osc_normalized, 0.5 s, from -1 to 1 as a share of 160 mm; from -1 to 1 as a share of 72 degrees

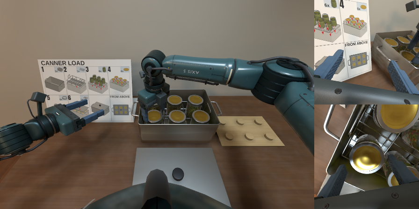R 473 11 139, -1 1 -100, 69 -72 -1, 80. L 457 239 183, 79 -55 -26, -57 -82 0, 88. Base. Head 0 43. Camera 112 0 520, 73 0 -68, 0 -100 0

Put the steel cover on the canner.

[-0.644, -0.290, 0.247, -0.006, 0.007, -0.326, -0.23, 0.000, 0.000, 0.000, 0.000, 0.000, 0.000, -0.59, 0.000, 0.000, 0.000, 0.000, 0.000]
